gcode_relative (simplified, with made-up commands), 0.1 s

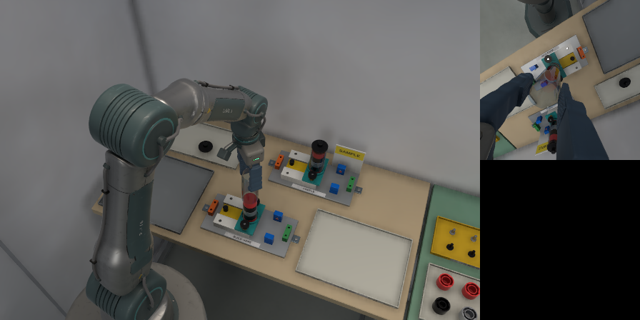R 470 -14 241, -1 0 -100, 56 83 0, 47. Base. Camera -148 -421 1261, 50 35 -79, 55 -84 -2

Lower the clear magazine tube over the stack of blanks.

G91 G1 X-0.3 Y0.3 Z-2.2 A0.0 B0.0 C0.0 S36.8
